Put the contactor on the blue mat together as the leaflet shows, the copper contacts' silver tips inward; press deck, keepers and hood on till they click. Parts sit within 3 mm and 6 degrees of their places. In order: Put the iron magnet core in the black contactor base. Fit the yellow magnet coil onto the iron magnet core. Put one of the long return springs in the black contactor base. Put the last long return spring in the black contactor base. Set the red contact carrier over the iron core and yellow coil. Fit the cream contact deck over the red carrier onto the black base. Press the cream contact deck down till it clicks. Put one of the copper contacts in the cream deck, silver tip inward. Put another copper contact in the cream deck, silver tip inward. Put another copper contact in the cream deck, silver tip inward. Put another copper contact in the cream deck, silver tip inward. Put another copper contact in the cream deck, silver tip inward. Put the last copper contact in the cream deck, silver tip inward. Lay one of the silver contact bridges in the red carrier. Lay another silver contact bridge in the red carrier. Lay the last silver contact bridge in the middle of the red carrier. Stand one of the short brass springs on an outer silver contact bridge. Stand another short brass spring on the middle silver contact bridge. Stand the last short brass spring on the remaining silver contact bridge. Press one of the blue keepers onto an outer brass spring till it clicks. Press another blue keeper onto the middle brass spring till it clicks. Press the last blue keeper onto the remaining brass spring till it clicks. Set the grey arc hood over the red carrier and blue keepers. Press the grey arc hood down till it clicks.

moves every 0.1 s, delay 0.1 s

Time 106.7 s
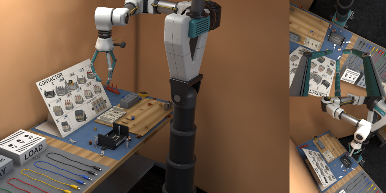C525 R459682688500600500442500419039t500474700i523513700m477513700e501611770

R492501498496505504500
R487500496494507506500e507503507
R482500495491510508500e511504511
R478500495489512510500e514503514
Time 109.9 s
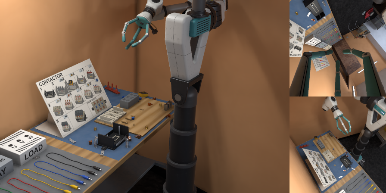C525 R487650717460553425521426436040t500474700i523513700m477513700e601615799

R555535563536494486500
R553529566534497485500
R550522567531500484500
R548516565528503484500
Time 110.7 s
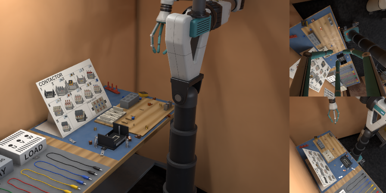C525 R524672764488597479510480402040t500474700i523513700m477513700e620610791

R526496531513505491500
R520496523510504493500
R514496515507503495500
R508497507
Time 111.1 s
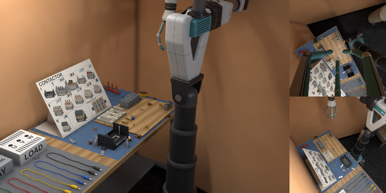C525 R535672778498600497502497400040t500474700i523513700m477513700e624609788

R504498502
hold
hold
hold
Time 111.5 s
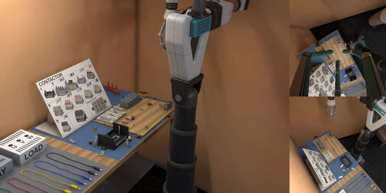C525 R537671780500600500501500400040t500474700i523513700m477513700e624609788

hold
R500501498
R500506498e503507498
R500512498e503514498
R500518498e503521498
R500524498e504523497
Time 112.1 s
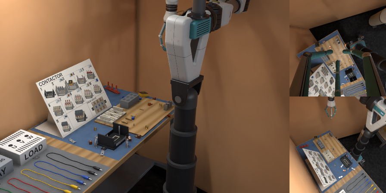C525 R537674780500600500501500400040t500474700i523513700m477513700e624611788

R500528498e505523497
R500527498e505522497
R500524498e504521497
R500521498e504521497
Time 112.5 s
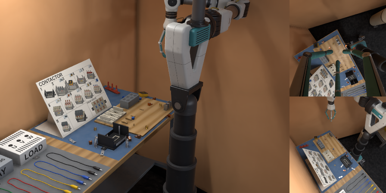C525 R537685780500600499501499400040t500474700i523513700m477513700e624620788

R500519498e504521497
R500519498e504521498
R500518498e504521498
R500520498e504521498
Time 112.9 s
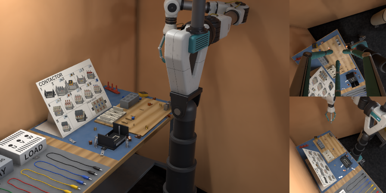C525 R537692780500600500501500400040t500474700i523513700m477513700e624628788

R500519498e504521498
R500521499e504521498
R500520499e504521498
R500519499e504521498
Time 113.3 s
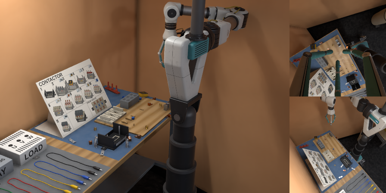C525 R537698780500600499501499400040t500474700i523513700m477513700e624633788

R500519498e504521498
R500519498e503520498
R500518498e503519498
R500517498e503519498
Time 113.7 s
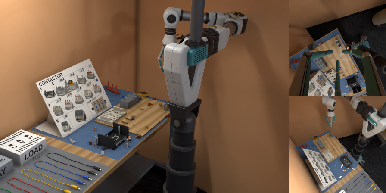C525 R537705780500600500501500400040t500474700i523513700m477513700e624640788

R500518498e503519498
R500518498e503519498
R500517499e503519498
R500518499e503519498
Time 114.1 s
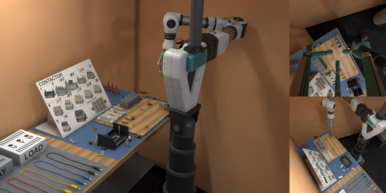C525 R537711780500600500501500400040t500474700i523513700m477513700e624646788

R500517498e503519498
R500517498e503519498
R500517498e503518498
R501516498e503517498
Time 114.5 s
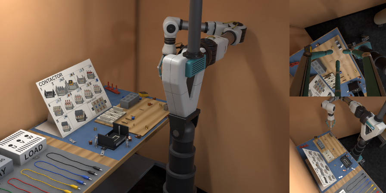C525 R537718780500600500501500400040t500474700i523513700m477513700e624653788

R501515498e503516498
R500514498e503516498
R500513499e503516497
R500510499e503515497
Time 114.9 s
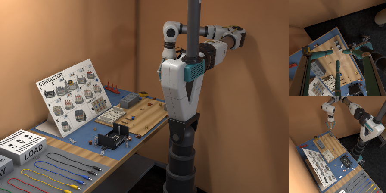C525 R537724780500600500501500400040t500474700i523513700m477513700e624660788

Re503512497
hold
hold
Re503501497
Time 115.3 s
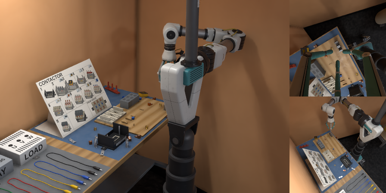C525 R537725780500600500501500400040t500474700i523513700m477513700e624663788

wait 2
R500501498
R500506498
R500520498
R500536499501500500500
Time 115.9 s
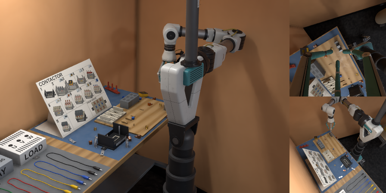C525 R537727780500600499501499400040t500474700i523513700m477513700e624663788

R501547499
R501550499
R501543498
R500534498
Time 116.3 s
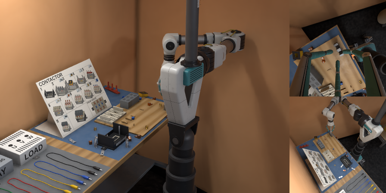C525 R537742780500600500501500400040t500474700i523513700m477513700e625664788

R500520498
hold
hold
hold
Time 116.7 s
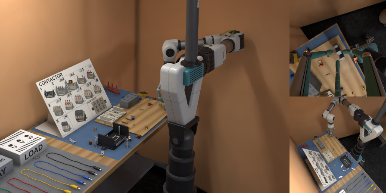C525 R537749780500600500501500400040t500474700i523513700m477513700e624664788

hold
R500506499
R500512499
R500513499500500499500
R500509499
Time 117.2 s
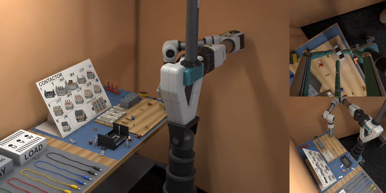C525 R537752780500600500501500400040t500474700i523513700m477513700e624665789

R500505499
R500504498
hold
hold
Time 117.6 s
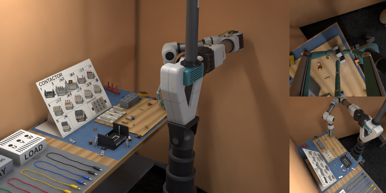C525 R537754780501600500501500400040t500474700i523513700m477513700e623665789

hold
Rt500503500i497499500m503499500
R500499499t500506500i496498500m504498500
Ri496497500m504497500
Rt500506500i496497500m504497500
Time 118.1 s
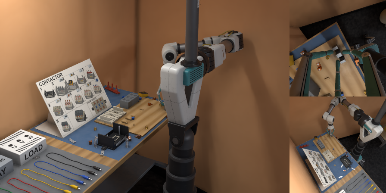C525 R537754780501600500501500400034t500477700i520512700m480512700e623665789

Rt500506500i496497500m504497500
Rt500506500i499500500m505498500
Rt500506500m505498500
Rt500501500m504498500
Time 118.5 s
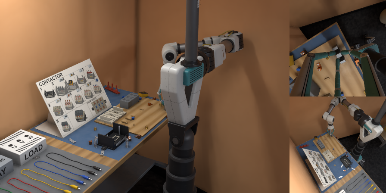C525 R537754780501600500501500400022t500485700i518510700m485508700e623665789

Rm504497500
Rt500505498i495497498m504498498
Rt500511496i489493496m509495496
Rt500513496i487492496m512493495
Rt500511497
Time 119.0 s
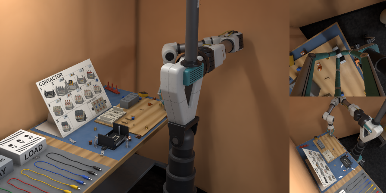C525 R537755780501600500501500400018t500487699i517510699m488508699e623665789

Rm512492495
Ri487492496
Rt500511496m513492495
Ri487491495
Ri486491495m513491495
Rt500512496m514491494
R500493498
R499484497
R494477491i485490494m515490494
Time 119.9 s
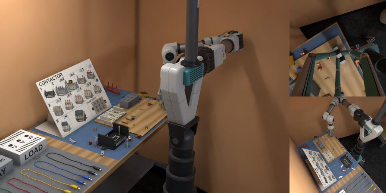C525 R537754780501600500501500400018t500488699i517510699m488507699e623665789

R484476479500501500500
R472479465t500513495i483490493m516490493
R460483451t500514495i482490493m517489493
R452485441e427503533
